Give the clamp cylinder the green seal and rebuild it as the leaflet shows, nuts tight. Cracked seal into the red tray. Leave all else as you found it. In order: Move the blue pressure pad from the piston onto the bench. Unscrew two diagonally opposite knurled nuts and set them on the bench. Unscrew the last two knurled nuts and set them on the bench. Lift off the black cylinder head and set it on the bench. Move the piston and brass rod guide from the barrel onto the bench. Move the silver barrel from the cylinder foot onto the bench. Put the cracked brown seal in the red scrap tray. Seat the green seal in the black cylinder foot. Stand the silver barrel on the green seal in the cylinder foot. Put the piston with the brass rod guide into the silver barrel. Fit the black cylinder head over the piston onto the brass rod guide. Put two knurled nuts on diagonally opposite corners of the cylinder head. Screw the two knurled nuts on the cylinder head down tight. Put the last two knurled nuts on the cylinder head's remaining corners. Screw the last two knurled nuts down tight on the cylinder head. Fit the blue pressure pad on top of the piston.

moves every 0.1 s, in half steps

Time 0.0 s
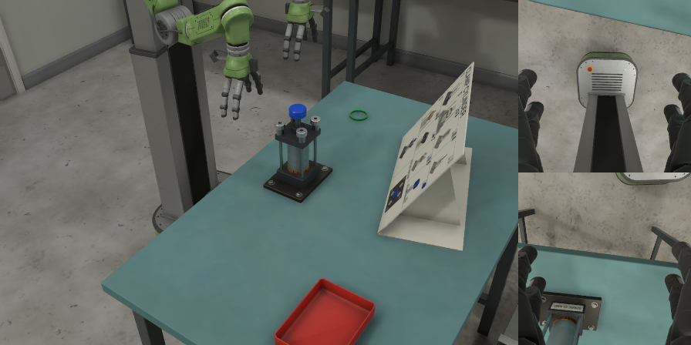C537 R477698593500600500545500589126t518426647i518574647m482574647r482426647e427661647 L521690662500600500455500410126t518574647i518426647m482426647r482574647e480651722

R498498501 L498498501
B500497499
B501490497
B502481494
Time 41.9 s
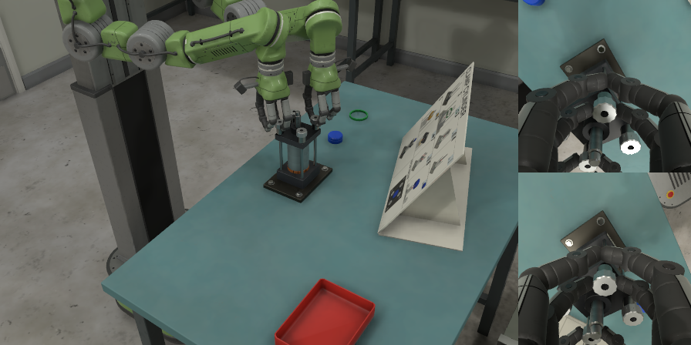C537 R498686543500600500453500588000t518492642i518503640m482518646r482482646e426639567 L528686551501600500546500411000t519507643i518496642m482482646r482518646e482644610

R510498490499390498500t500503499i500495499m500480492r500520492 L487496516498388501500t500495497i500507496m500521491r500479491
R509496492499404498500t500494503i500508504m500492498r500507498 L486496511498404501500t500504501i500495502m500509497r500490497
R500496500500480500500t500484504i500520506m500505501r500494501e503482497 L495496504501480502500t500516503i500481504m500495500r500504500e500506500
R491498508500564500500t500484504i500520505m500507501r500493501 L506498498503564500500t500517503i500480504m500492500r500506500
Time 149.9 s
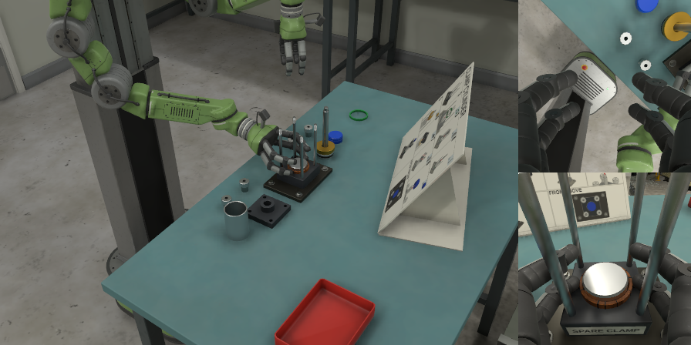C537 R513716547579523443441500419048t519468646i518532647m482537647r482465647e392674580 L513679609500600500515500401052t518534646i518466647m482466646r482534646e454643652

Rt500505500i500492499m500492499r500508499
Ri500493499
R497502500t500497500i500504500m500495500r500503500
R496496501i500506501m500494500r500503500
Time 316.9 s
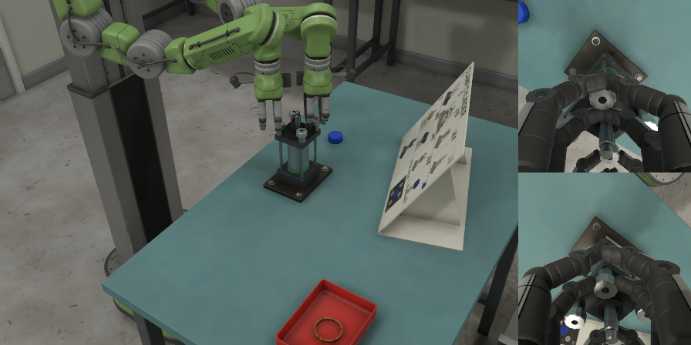C537 R496686545500600500496500600000t519493644i518502642m482517646r482484645e426646566 L525687548498600501504501400000t519506642i518497640m482497641r482503641e480637609

Lt500497500i500506500m500508498r500494499
Rm500461476 Lt500485492i500522488m500523487r500478488
Rt500520487r500537477 Lt500503502i500492504m500492504r500508504
Li500492504m500489504r500511505
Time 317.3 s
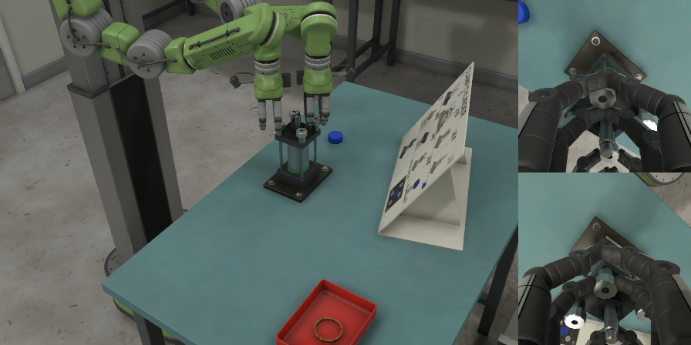C537 R496686545500600500496500600000t519493644i518502642m482517646r482484645e427646566 L525686548498600500504500400000t519509646i518496644m482496644r482504644e481637609

Lm500488504r500512505
Rt500521487m500460476r500538477 Li500493503m500489503r500509503
Ri500471480m500459475r500539477 Li500492503m500488504r500501500
Ri500471479r500539476 Li500492503m500488504r500498499
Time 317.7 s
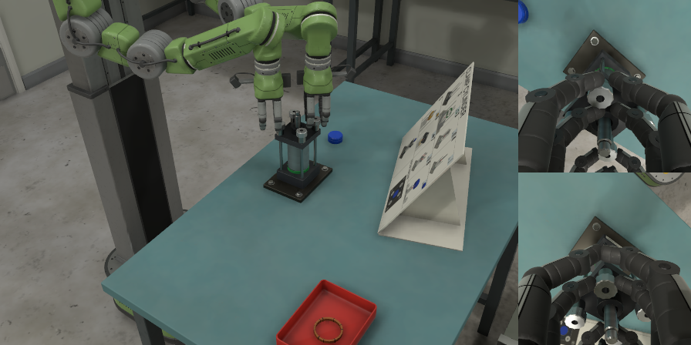C537 R496686545500600500496500600000t519493644i518502642m482517646r482484645e427646566 L525686548498600500504500400006t519511647i518490646m482493645r482514648e481636609

Li500492503m500487504r500497499
Li500498501m500486504
Ri500472480m500460475 Li500502500m500485505
Li500503499m500484505
Lm500484505
Lm500483505
hold
Lm500482505
Lm500481505
hold
Lm500480505
Lm500480505
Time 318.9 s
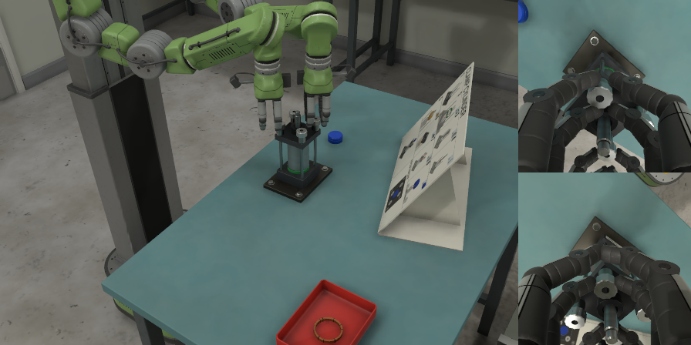C537 R496686545500600500496500600000t519493644i518502642m482517646r482484645e427646566 L525686548498600500505500400008t519511647i518488647m482491646r482512647e481636609

Lm500479505
Lm500479505
Lm500478505
hold
Ri500471479m500459475r500539476 Lm500507499
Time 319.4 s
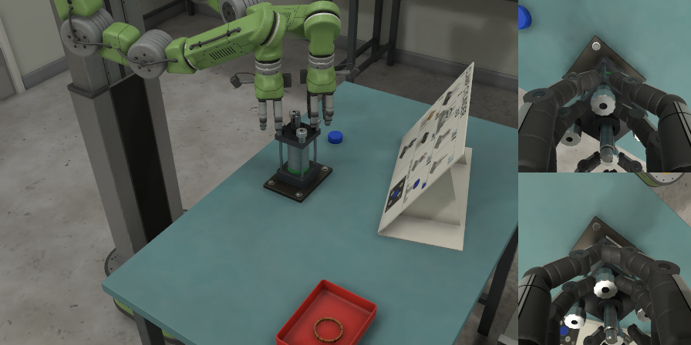C537 R496687545499600500496500600000t519493644i518502642m482517646r482483645e426646566 L527686549499600500504500400007t519511647i518488647m482471651r482516648e481636609

Rt499522487 Lm500516497r500494498
Lm500516497r500493498
Lm500509497r500492497
Rt500521487 Lm500509497r500491497
Ri500472480m500460475 Lm500510497r500490497
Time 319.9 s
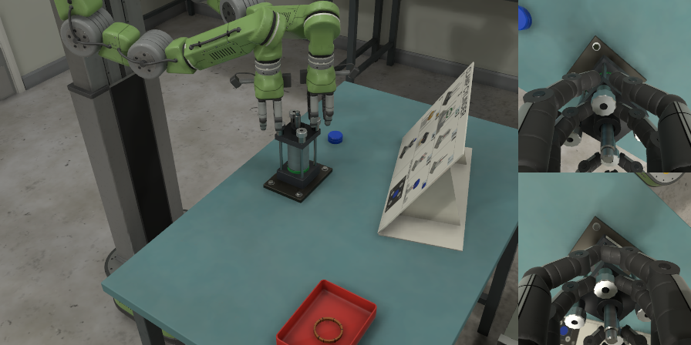C537 R496687545500600500496500600000t518493644i518502642m482517646r482484645e426646566 L527686549499600500504500400008t519511647i518488647m482483648r482516648e481636609

Rr500538477 Lm500511496r500489497
Lm500512495r500488496
Lm500513495
Lm500514495r500487496
Lm500515494r500486495
Lm500516494r500485495
Lm500517493r500484494
Lm500518493
Lm500519492r500483493
Lm500520492r500482493
Lt500501500m500520491
Rt500517490i500477485m500464480r500534481 L503498503t500506500i500494500m500515492r500488494
R508494504t500502498i500496497m500483492r500516493 L494498502t500512500i500489499m500509492r500494494
Rt500485502i500518503m500504499r500495500 L490498500t500514500i500485500m500502494r500501495
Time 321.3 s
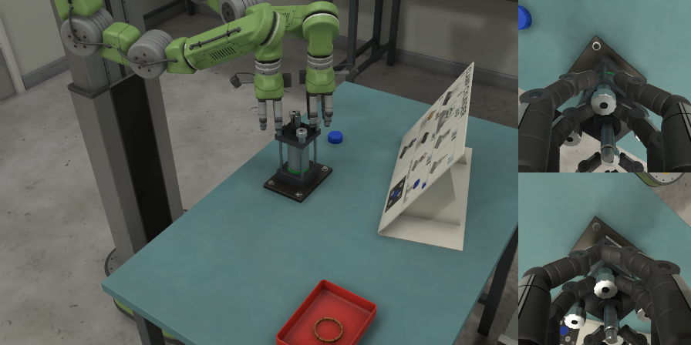C537 R496686545499600500496500600000t518492644i518502642m482518646r482483646e426646566 L526686549500600500504500400018t519518647i518483647m482484646r482515646e480637609

Rt500480503i500525505m500510501r500489501 L491496502i500489500m500500495r500504496
Rm500511501r500488501 Lm500496498r500507499
R498498504t500492501m500509501 L500496503m500494500r500510503
Ri500505500m500503500r500497500 Lt500501500m500493502r500509504
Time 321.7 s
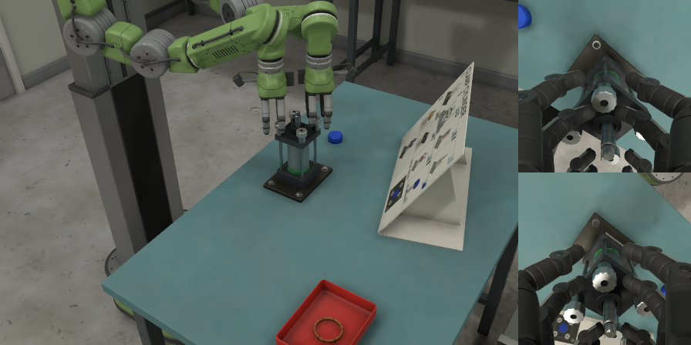C537 R498686545500600500496500600037t518473647i518526647m482528647r482472647e427645566 L526686549500600500504500400039t519527647i518473647m482482642r482521643e480637609

R494498502 L498496501m500492504r500507503
Rm500499500r500501500 L500488503m500493504
L503476503
L508462509500498500500t500506500i500494500m500492501r500506500
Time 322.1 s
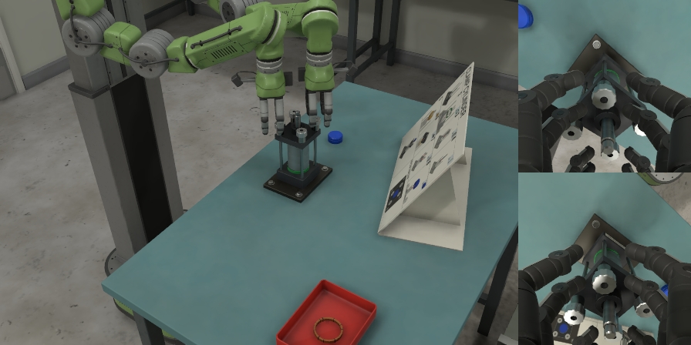C537 R497686545500600500496500600039t518472647i518528647m482528647r482472647e426645566 L526684549500600500504500400040t519528647i518472647m482473646r482527646e480636609

L512454521500496500500t500510500i500490500m500489501r500510501
R498490501 L519464546500490500500r500509500
R498478501t500499500i500501500 L523484574500480500500
R493466498t500494500i500506500m500506500r500494500 L527508591500474500500
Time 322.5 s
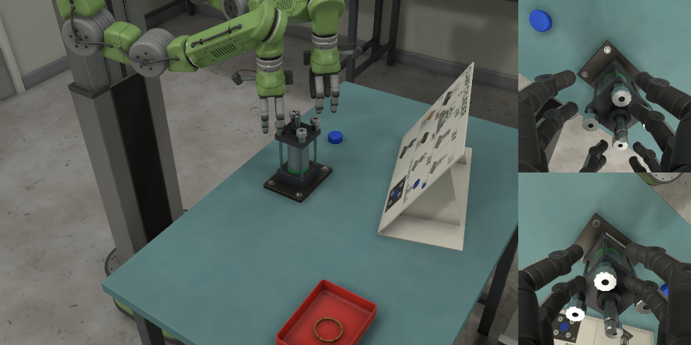C537 R497684545500600500496500600040t518472647i518528647m482528647r482472647e426644566 L530677557500600500512500401058t519537647i518463647m482463647r482537647e481634614

R486456488t500494500i500506500 L528528596500472500500
R472462468i500505500 L526548587501470502500
R456480443 L522566572501470502500
R443494425 L518580557503472500500
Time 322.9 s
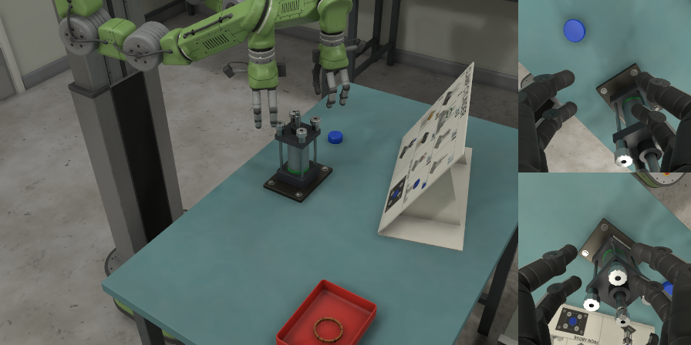C537 R493677541500600500496500600051t518466647i518534647m482534647r482467646e423640564 L536684574500600499531499405059t519538647i518463647m482463647r482537646e480643625

R438498419 L513590548502474499500
R441496424 L511592542502474499500
R446496433 L511594542500474500500
R456498448 L513588541499474498500
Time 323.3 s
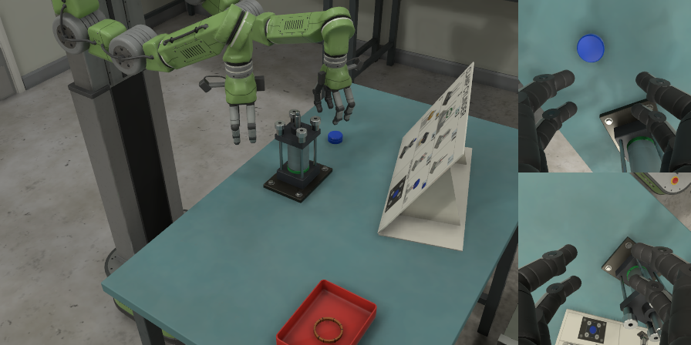C537 R481677524501600501496499600052t518466647i518534647m482534647r482466646e417639559 L539704584499600500549501413059t519538647i518463647m482463647r482537646e479653631

R470498465 L510580538499478498500
R483498483 L507562531500482497500
R492498493 L505544522500488497500
L502524512499492498500
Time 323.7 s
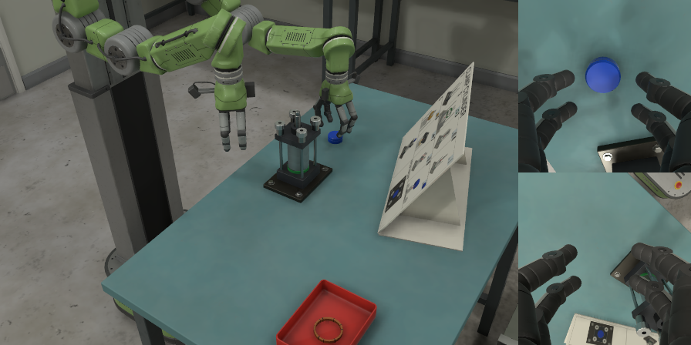C537 R476676517500600500496500600052t518466647i518534647m482534647r482466646e415639558 L542720592500600500562500422059t519538647i518463647m482463647r482537646e478659635

L498508504
L498500501
hold
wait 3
L501498502
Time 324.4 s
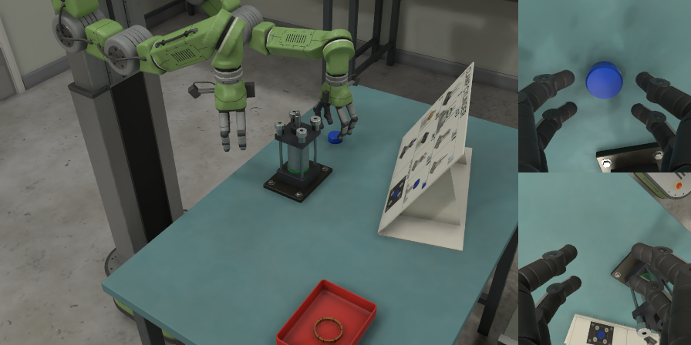C537 R476676517500600500496500600052t518466647i518534647m482534647r482466646e415639558 L542722592500600500563500423059t519538647i518463647m482463647r482537646e477659635

L503500500
hold
L498498501
hold
L498500501
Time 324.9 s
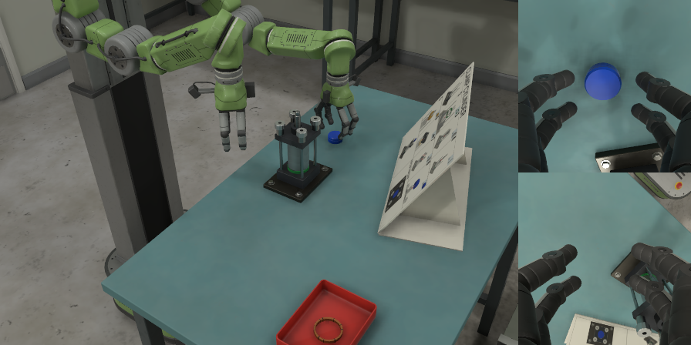C537 R476676517500600500496500600052t518466647i518534647m482534647r482466646e415639558 L543722592500600500563500423059t519538647i518463647m482463647r482537646e478659635

L497512503500502500500
L497526505t500497500i500503500m500503500r500497500
L498532504t500491500i500509500m500509500r500492500
L498532501502500499500t500488500i500512500m500512500r500488501
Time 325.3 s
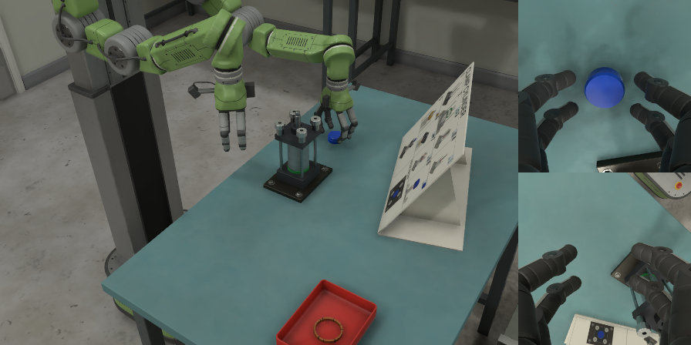C537 R476676517500600500496500600052t518466647i518534647m482534647r482466646e415639558 L543727592500600500563500422052t519534647i518466647m482466647r482535646e478660635

L498520501t500487499i500512499m500513499r500488500
Lt500487500i500513500m500513500r500488500
Lt500489500i500512500m500512500r500488500
Lt500495498i500509497m500509497r500491497
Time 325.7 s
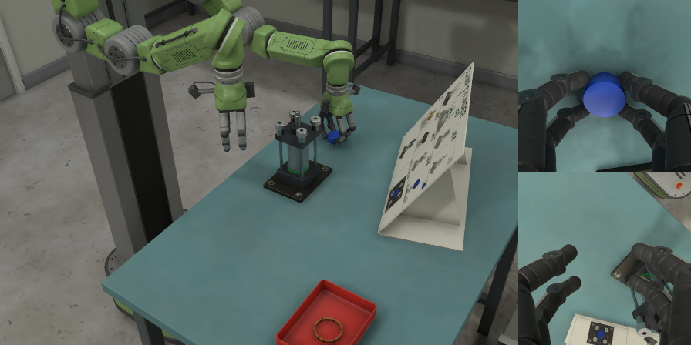C537 R476676517500600500496500600052t518466647i518534647m482534647r482466646e415639558 L543729592500600501563500422026t519520648i518478648m482478648r482521647e478660635

Lt500487494i500520491m500520491r500481492
Lt500479489i500530484m500531484r500471485
Lt500485493i500520491m500521491r500479491
Lt499486494i500518492m500518492r500481492
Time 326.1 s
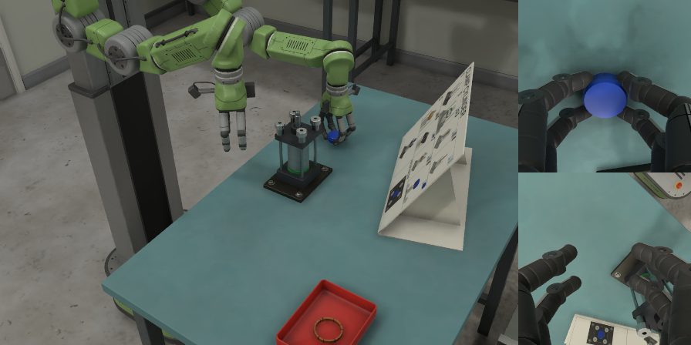C537 R476676517500600500496500600052t518466647i518534647m482534647r482466646e415639558 L543730592500600501563500422022t520519646i518481645m482481645r482519646e478660635

Lt499487495
L497490503
L497478500
L496462498
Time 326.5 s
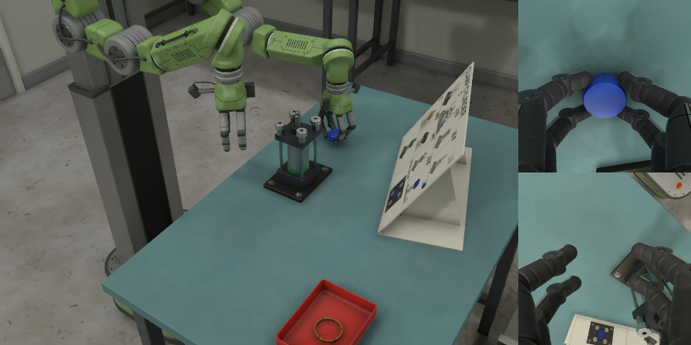C537 R476676517500600500496500600052t518466647i518534647m482534647r482466646e415639558 L543727592500600500563500422023t519519646i518480645m482481645r482519646e478660635

L492448493
L485430481t499486494i500521492m500520492r500480492
L479414471t499483493i500524490m500524490r500477490
L474404464t499481492i500527488m500526488r500474488
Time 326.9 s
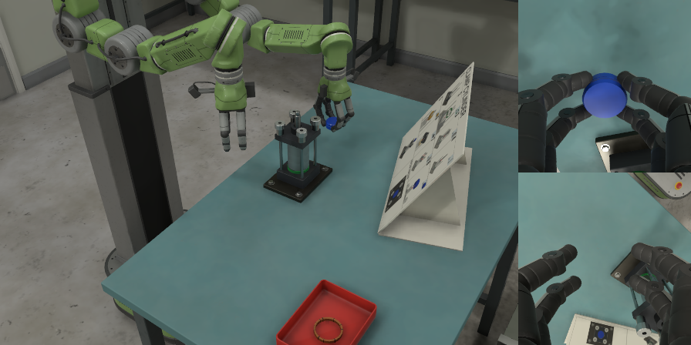C537 R476676517500600500496500600052t518466647i518534647m482534647r482466646e415639558 L540714589501600500563500422022t519519645i518481645m482481645r482519646e477657634

L473398460t499480491i500528487m500528487r500472487
L474398462
L474400462
L472402459
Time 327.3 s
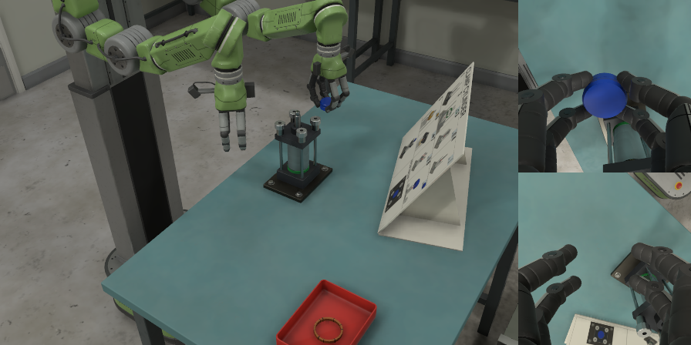C537 R476676517500600500496500600052t518466647i518534647m482534647r482466646e415639558 L535692580501600500563499422022t519518645i518481645m482481645r482519645e477649629

L468404454
L462414443
L455428431
L447452422t499483493i501524490m501524490r501476490
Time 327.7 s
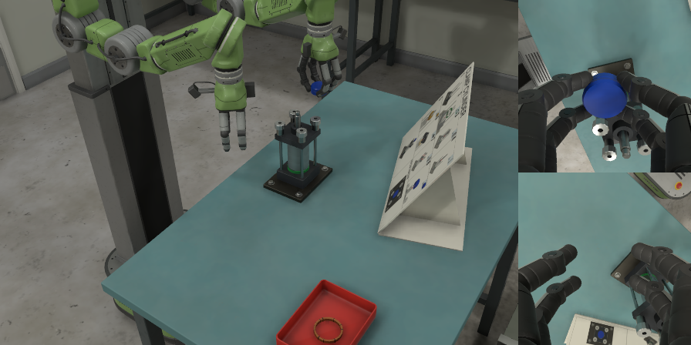C537 R476676517500600500496500600052t518466647i518534647m482534647r482466646e415639558 L527675568501600500563500422022t519518645i518481645m482481645r482519645e477638621

L442470415t499487495i501519493m501518493r501482493
L444488417i501519493m501518493r501482493
L448498426t499485494i501522491m501522491r501479491
L463510450t499483493i501525489m501525489r501476489
